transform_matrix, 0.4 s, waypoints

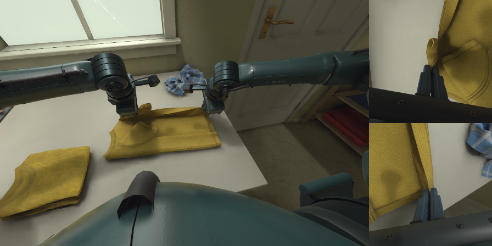R 488 -195 854, 46 0 -89, 89 -5 46, 3. L 502 64 894, 48 0 -88, -88 5 -48, 4. Base. Head -14 49. Camera 105 -19 1227, 64 -16 -75, -24 -97 0
right matrix: 0.046 0.885 0.463 0.488 0.999 -0.050 -0.004 -0.195 0.020 0.463 -0.886 0.854; gripper: 0.003
left matrix: -0.043 -0.878 0.477 0.502 -0.999 0.046 -0.005 0.064 -0.018 -0.477 -0.879 0.894; gripper: 0.004
base: 0.000 0.000 0.000
head: -0.239 0.847

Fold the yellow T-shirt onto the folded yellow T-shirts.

right matrix: 0.044 0.819 0.572 0.472 0.999 -0.049 -0.007 -0.193 0.022 0.571 -0.820 0.846; gripper: 0.001
left matrix: -0.010 -0.809 0.588 0.458 -1.000 0.009 -0.005 0.067 -0.001 -0.588 -0.809 0.872; gripper: 0.003
